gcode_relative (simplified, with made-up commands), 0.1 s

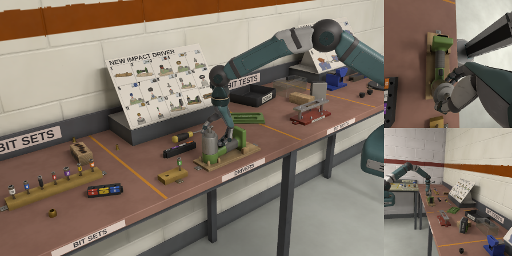R 637 285 114, 48 36 -80, -64 -48 -60, 57, tips 14 10 124, 22 82 126, 4 83 125. Base. Camera -165 1241 690, 63 -67 -40, -74 -67 -4

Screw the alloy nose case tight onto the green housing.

G91 G1 X0.0 Y0.0 Z0.0 A0.0 B0.0 C0.0 S42.7
